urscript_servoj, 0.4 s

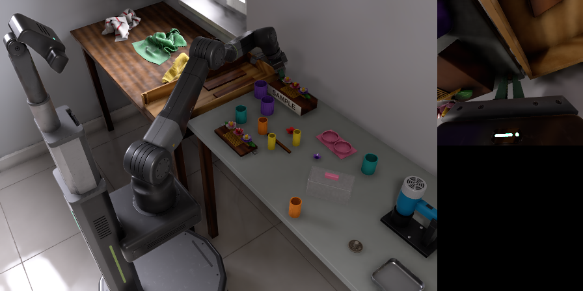R joints -25 70 30 -19 66 56, 831 215 20, 33 -17 -93, 44 90 -1, 10. Torso joints 352. Base. Camera -240 -916 1068, 39 62 -69, 82 -57 -5
servoj([-0.4310, 1.2273, 0.5277, -0.3280, 1.1605, 0.9853])
rq_move(233)
set_torso([0.352])
set_base([0.000, 0.000, 0.0000])

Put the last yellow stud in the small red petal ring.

servoj([-0.4306, 1.2216, 0.5363, -0.3285, 1.1575, 0.9858])
rq_move(255)
